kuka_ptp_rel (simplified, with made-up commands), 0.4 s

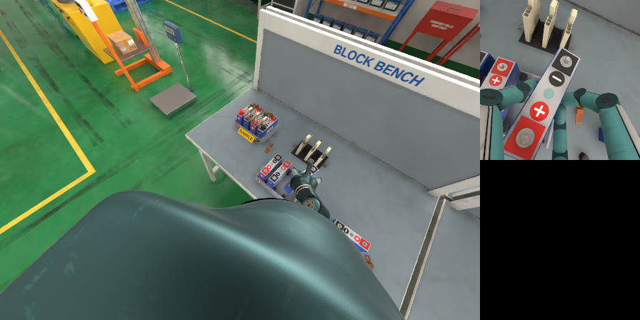R joints 24 -9 128 48 -82 80, 466 -64 170, 66 -15 -73, -32 -94 -10, 28, tips 0 -44 152, 10 6 144, -10 6 144. Torso joints 764. Base. Camera 87 36 821, 41 27 -87, 55 -84 0

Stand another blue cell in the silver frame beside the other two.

PTP_REL {A1 -0.95, A2 0.93, A3 -3.12, A4 5.77, A5 -6.27, A6 -7.15}
GRIP(12.8)
SET_index({index_x 1.0, index_y 0.0, index_z 0.0})
SET_middle({middle_x -1.0, middle_y -0.5, middle_z 0.0})
